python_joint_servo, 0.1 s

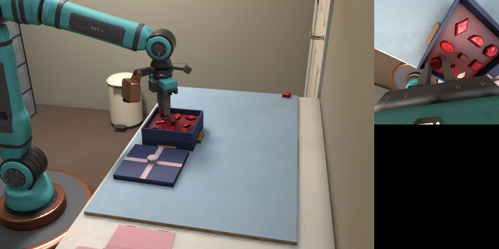R joints -14 -4 110 0 74 141, 591 130 82, 0 0 -100, 80 -60 0, 26. Base. Camera 1129 -1039 695, -32 83 -46, 93 36 -1
arm.servo_j([-0.242, -0.070, 1.922, -0.001, 1.286, 2.460])
arm.gripper.move(0.026)
base.move(0.000, 0.000, 0.000)

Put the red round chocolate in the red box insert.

arm.servo_j([-0.241, -0.068, 1.937, -0.001, 1.268, 2.460])
arm.gripper.move(0.024)
